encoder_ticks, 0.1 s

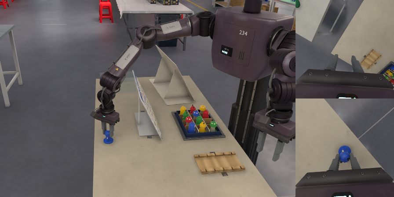R joints 81 29 -125 49 -53 18 -83, 585 -328 50, 0 0 -100, 38 -93 0, 31. L joints 135 67 -135 105 -83 14 -59, 442 384 313, 0 1 -100, -2 -100 -1, 43. Torso joints 842. Base. Camera 1167 687 840, -56 -69 -46, -78 62 3
2968,2376,622,2605,1445,2254,1099,31,3578,2806,513,3244,1104,2212,1382,43,842,0,0,2048

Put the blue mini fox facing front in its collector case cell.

2968,2377,622,2608,1445,2253,1101,21,3578,2805,513,3243,1104,2213,1382,43,841,0,0,2048
